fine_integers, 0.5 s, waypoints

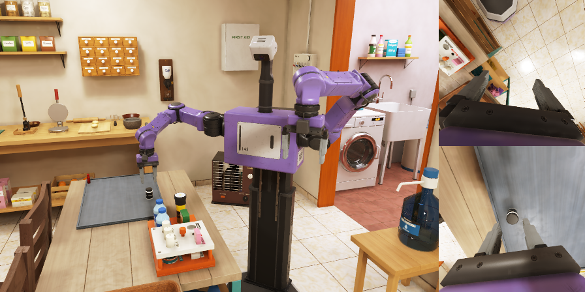R 298 -472 944, 0 0 -100, 68 -73 0, 47. L 520 273 1231, 0 0 -100, 0 100 0, 94. Base. Camera 1445 456 1534, -86 -42 -29, -44 90 0
29782,-47225,94356,-29225,-11509,-47,4662,51968,27332,123096,-3,-31400,-16,9400,0,0,0

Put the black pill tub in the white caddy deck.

29885,-47322,88839,-29239,-11502,-49,4662,51951,27367,123092,-7,-31403,-14,9400,17,-1,-2
